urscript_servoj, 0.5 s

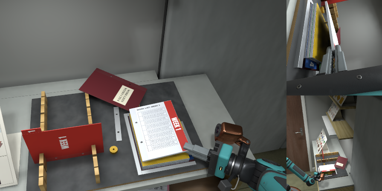R joints 67 -7 139 96 75 -46, 438 -349 874, 99 14 -10, 9 7 99, 5. Base. Camera 294 137 1572, 38 -59 -71, -81 -58 5
servoj([1.1775, -0.1190, 2.4332, 1.6720, 1.3159, -0.8069])
rq_move(243)
set_base([0.000, 0.000, 0.0000])

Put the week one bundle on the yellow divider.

servoj([1.1796, -0.1060, 2.4448, 1.6800, 1.3232, -0.8340])
rq_move(255)
